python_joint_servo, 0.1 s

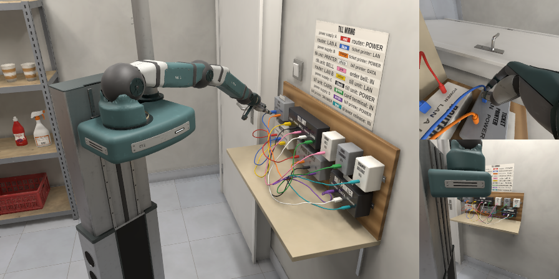R joints -98 92 32 -7 -67, -34 843 1079, 47 68 -57, -82 57 0, 0, tips 16 39 123, 17 54 124, 6 44 66. Torso joints 939. Base. Camera 859 -501 1664, -63 65 -41, 73 68 -3
arm.servo_j([-1.710, 1.598, 0.560, -0.114, -1.174])
arm.gripper.move(0.000)
arm.move_thumb(0.016, 0.039, 0.123)
arm.move_index(0.017, 0.054, 0.124)
arm.move_middle(0.006, 0.044, 0.066)
torso.move(0.939)
base.move(0.000, 0.000, 0.000)

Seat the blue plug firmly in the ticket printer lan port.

arm.servo_j([-1.701, 1.670, 0.413, -0.037, -1.173])
arm.move_thumb(0.019, 0.063, 0.112)
arm.move_index(0.021, 0.031, 0.112)
arm.move_middle(0.006, 0.044, 0.063)
